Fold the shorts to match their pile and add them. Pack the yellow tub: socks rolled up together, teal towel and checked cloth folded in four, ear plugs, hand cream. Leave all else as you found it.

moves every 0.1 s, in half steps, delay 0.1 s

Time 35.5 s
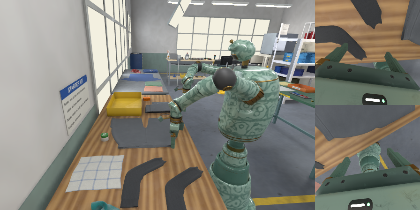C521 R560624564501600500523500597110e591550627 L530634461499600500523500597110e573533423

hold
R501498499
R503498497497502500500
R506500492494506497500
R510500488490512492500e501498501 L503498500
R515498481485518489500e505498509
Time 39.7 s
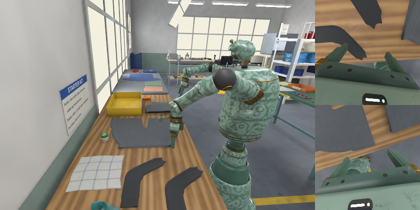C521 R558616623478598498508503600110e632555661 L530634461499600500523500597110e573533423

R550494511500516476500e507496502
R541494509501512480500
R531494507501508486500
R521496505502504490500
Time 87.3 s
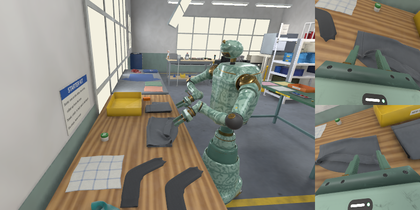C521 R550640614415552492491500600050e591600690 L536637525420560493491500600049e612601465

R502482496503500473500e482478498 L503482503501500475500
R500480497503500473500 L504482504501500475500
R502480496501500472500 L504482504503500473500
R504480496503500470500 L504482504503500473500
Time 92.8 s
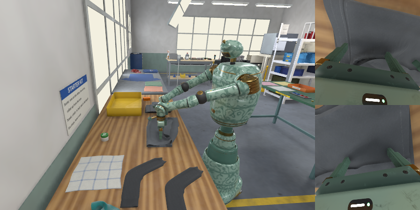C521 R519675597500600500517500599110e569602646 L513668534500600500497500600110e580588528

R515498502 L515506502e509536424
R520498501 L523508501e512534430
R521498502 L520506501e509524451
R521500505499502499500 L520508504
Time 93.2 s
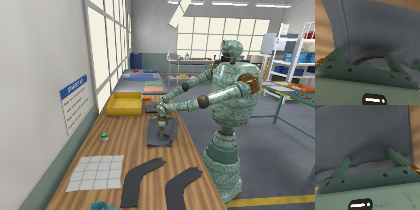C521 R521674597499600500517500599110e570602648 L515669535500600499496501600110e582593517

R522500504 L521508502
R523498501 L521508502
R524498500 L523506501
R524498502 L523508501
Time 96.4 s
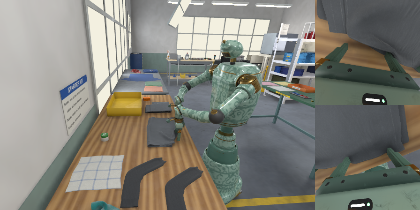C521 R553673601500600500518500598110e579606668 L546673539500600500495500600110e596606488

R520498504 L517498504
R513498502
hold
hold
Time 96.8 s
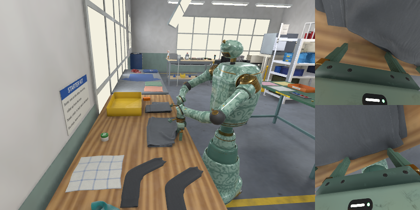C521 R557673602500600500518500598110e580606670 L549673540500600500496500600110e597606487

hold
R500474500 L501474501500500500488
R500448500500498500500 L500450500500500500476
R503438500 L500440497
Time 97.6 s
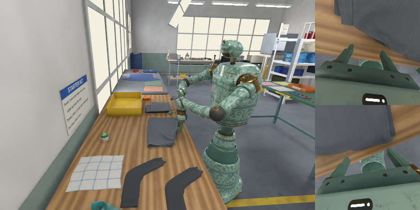C521 R557655602499600500513500599110e575598672 L549655539499600500495500600070e594598482

R498426521501486504500 L494428478498502504492
R496428525501486504500 L493430474498502504500
R494432529501486504500 L491432473500500503494
R494436532501486504500 L490436468500500503500
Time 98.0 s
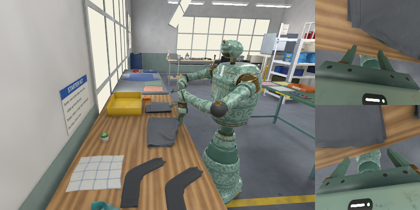C521 R556640607495600500502500600110e574588677 L547640534495600500496500600056e593589477

R493440534501486504500 L490438466500500503493
R493444534500488503500 L490442466500500503500
R494448532501490501500e513474529 L490450468500500503500
R498468521501494501500 L495470480
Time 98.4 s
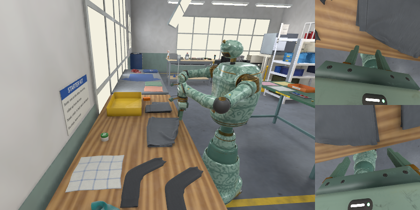C521 R554627614492600499492501600110e575579684 L545627527492600500496500600049e594580471

L499488493
hold
hold
R500502494501492499495 L510500488500502500504
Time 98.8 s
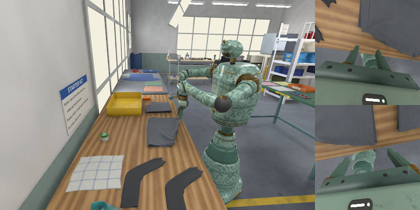C521 R554624616491600499490500600110e576578686 L544624525492600500496500600049e595578470

R499504487503484497491 L520500474
R499506484504480496500 L524500467499504499500
R499504484503478497495 L524500467500504497500
R499504484503478497500 L524500467500504497500
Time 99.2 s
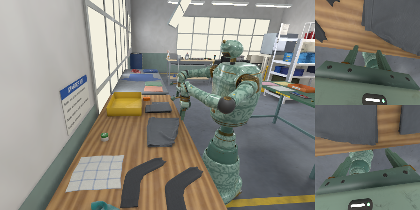C521 R554625613494600500478498598095e575578684 L548624519492600500499500600053e598578466

R499506484503478497495 L526500466500504497500
R499506484503478497500 L526498463499504499500
R499506484504478496494 L526498463499504499505
R499506484504476496500 L526498463500504497500e534504475
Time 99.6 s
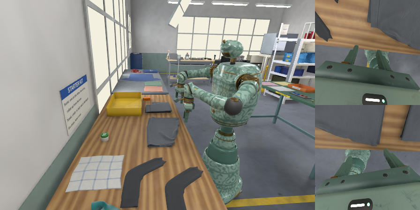C521 R553627610496600502462497593084e572580680 L553624512493600500502501600054e605577460

R498506483504474496494 L527500462500504497500
R499506482504474496500 L529500460500506497500
R499506482504474496494 L530500459500506497500
R499506482502474496500 L530500459500504497500
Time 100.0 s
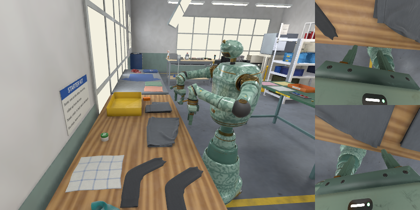C521 R553628606499600505445495583072e570581675 L559624503495600500506500600058e613577454

R499506482502474496494 L530498459499504499504
R498506483504474496500e491514473 L529500457499506499500
R499508482504474496494 L529500457500506497500
R499508482504474496500 L529500457500504497500
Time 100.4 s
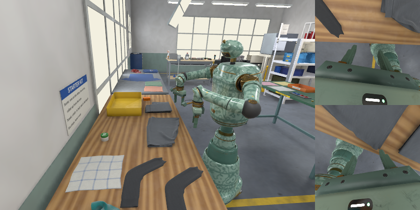C521 R552630602501600507429496570060e567583669 L566624494496600500510501600062e622576448

R498506483504474496494 L530498459500504497500
R498506483504474496500 L530500462500506497500
R498506483503474497495 L529500460
R498506483503476497500 L527498462499504499500
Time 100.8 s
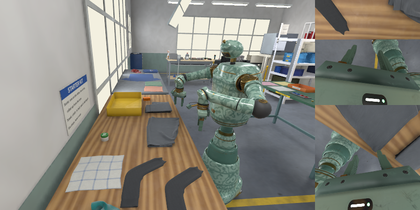C521 R552631598503599511416497555049e566585663 L572624485498600500514500599062e632574444

R499506484503476497495 L526498463499504499505
R498504486503478497500 L524500464500504497500
R499504484504478496495 L526500466501504499500
R499504484504478496500 L524500467500504500500
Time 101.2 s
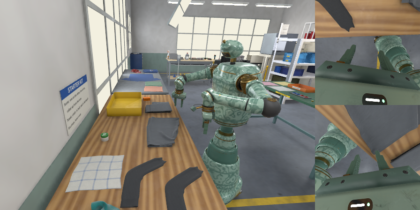C521 R551633595504599514408498539039e564586658 L578624477499600500517500599067e640571442

R498506486503480497495e500514479 L524498467499504499500
R499506487503480497500 L523498468500504497500
R499504487503480497500 L520500471500504497503
R499502493 L512500481
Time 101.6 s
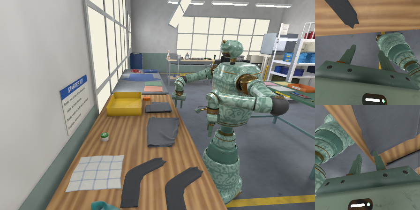C521 R551634592504598517403500524035e564587653 L583624470500600500520500598067e648568441

L506498495500500500496
hold
hold
L500500500
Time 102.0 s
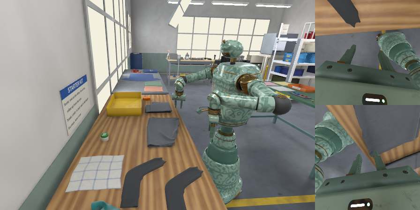C521 R551634591504598518402500521035e564588652 L584624468500600500520500598066e651566441

hold
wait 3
B503502501
B506505503
B509507505
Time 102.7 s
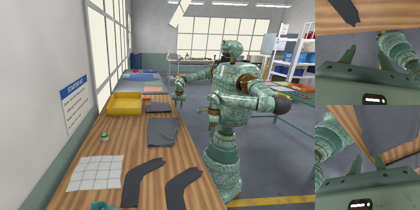C521 R551634591504598517402500521035e563588651 L584624468500600500520500598066e650567440

B512510506
B515512508
B518514509
B521516511
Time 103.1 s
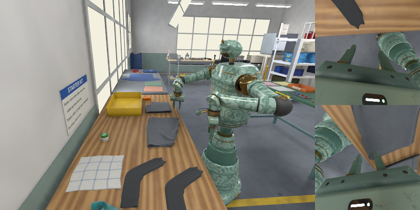C521 R546634584503598518402500519035e557588645 L581624462500600500518500598066e648567435

B523518512
B524519512
B526520513
B528522514
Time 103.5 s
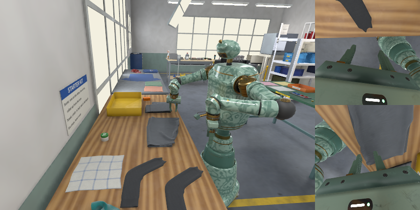C521 R537634571503598518401500516035e547588632 L577624450500600500515500599066e645567426

B529523515
B529523515
B529523515
B529523515
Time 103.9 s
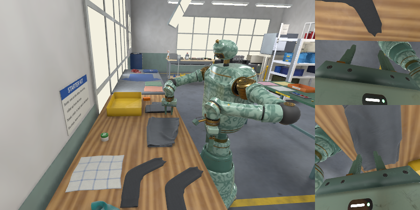C521 R527634554502598518401500511035e534588616 L572624435500600500510500599066e641567414

B528522515
B527522514
B527521513
B525519513
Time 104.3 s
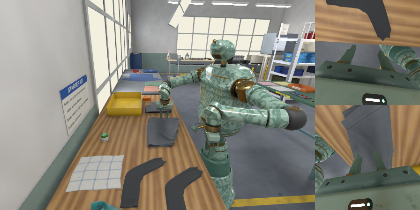C521 R518634537501598518400500507035e522588599 L568624420500600500506500600066e638567402

B523518512
B521517511
B519515510
B516512508
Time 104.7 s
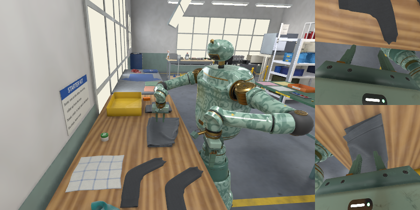C521 R510634522501598518400500503035e512588584 L565624407500600500502500600066e635567392

B513510506
B510508505
B507505504
B504503502
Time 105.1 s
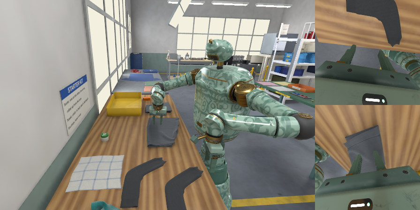C521 R506634514500598518400500501035e507588576 L563624400500600500500500600066e634567386

hold
hold
hold
hold
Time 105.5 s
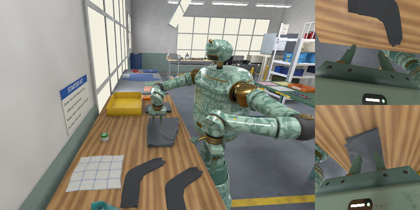C521 R506634512500598518400500501035e506588574 L563624399500600500500500600066e634567385

hold
R507510499508498500500
R514522501517496501500
R518530499523496501500
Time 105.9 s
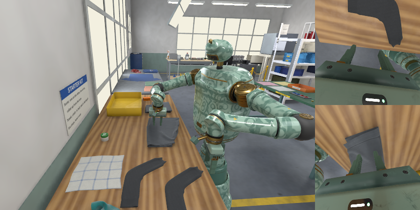C521 R507636512500597522400500500035e506587573 L563624399500600500500500600066e634567385

R516534499524496502500
R514538501525496501500e504490453
R514544503525496501500e506494451
R513548505525496501500e512508451
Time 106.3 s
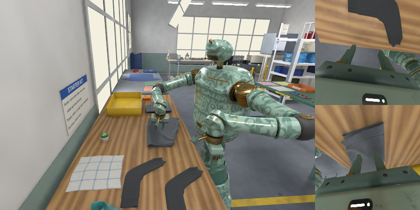C521 R510644512498592540400499497035e506586564 L563624399500600500500500600066e634567385

R513550505527494500500e517512447
R508552506527494500500e519510444
R504552504524494502500
R504554504518496502500
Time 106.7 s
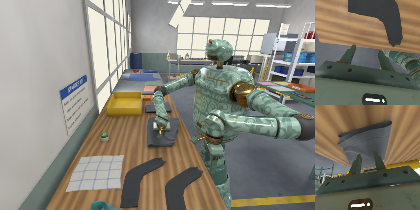C521 R512655513496581558400500493035e510588552 L563624399500600500500500600066e634567385

R503554506511498501500
R501556507
R500554508501500501500
R500534506
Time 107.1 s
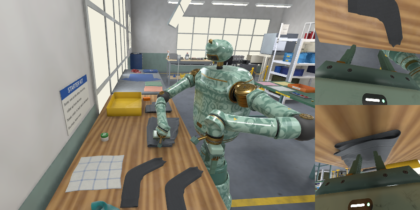C521 R512668515495576564400500491035e516596546 L563624399500600500500500600066e634567385

hold
hold
hold
hold
hold
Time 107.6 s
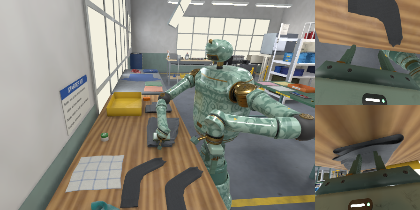C521 R512670515494576564400500491035e518599546 L563624399500600500500500600066e634567385

R500498500
hold
hold
R500500500
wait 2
R500502500
R500508500
R500512500
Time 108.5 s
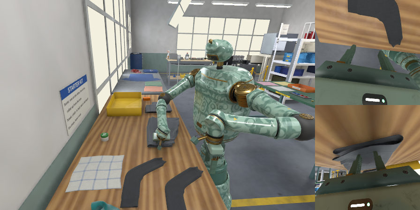C521 R512671515494576564400500491035e518599546 L563624399500600500500500600066e634567385

R500512500
R501510501
R501508501
hold
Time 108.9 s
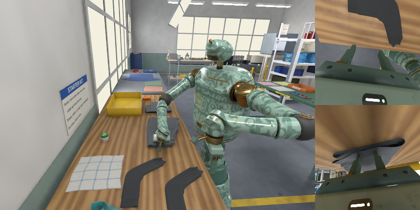C521 R512673515494576564400500491035e519601545 L563624399500600500500500600066e634567385

R500504500
hold
hold
R501502501
hold
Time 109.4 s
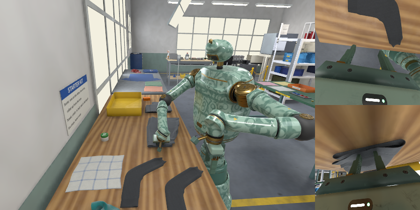C521 R512674515494576564400500491035e520601545 L563624399500600500500500600066e634567385

hold
R501504501
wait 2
R500504500499500499496
hold
R501502501
hold
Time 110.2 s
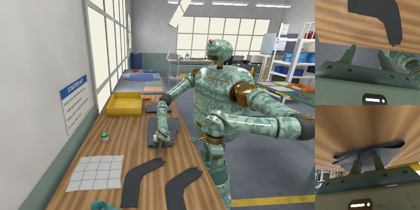C521 R512674515494576564400500491031e520602545 L563624399500600500500500600066e634567385

R501504501500500500495
hold
R501502501500500500495
hold
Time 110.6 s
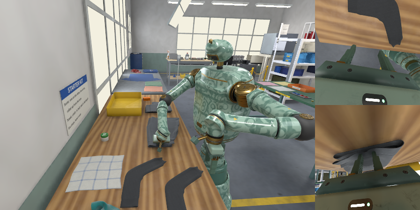C521 R512674515494576564400500491026e520601545 L563624399500600500500500600066e634567385

R500504503499500499496
hold
R500504503500500500497
hold
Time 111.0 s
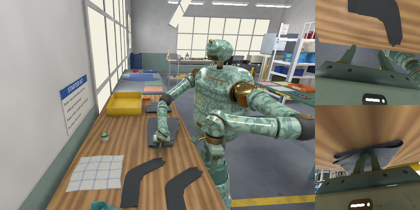C521 R512674515494576564400500491019e520602545 L563624399500600500500500600066e634567385

R501502501499500501497
hold
R500504503499500499495
hold
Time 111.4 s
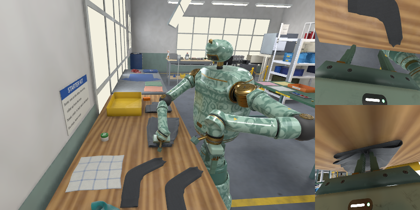C521 R512674515494577564400499491014e520601545 L563624399500600500500500600066e634567385

R500504503500500500497
hold
R500502503500500500495
hold
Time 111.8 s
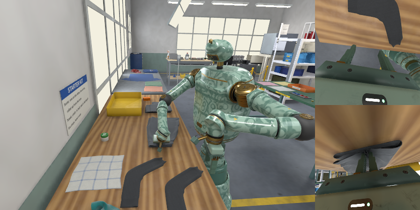C521 R512674515494576564400500491009e520601545 L563624399500600500500500600066e634567385

R501504501
hold
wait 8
R500492506492500500500
R500480508485500498500
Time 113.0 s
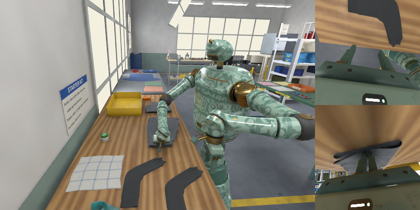C521 R512674515494576564400500491008e520601545 L563624399500600500500500600066e634567385

R498474510480502496500
R501472510479502498500
R499468511480500499500
R501468513482500498500
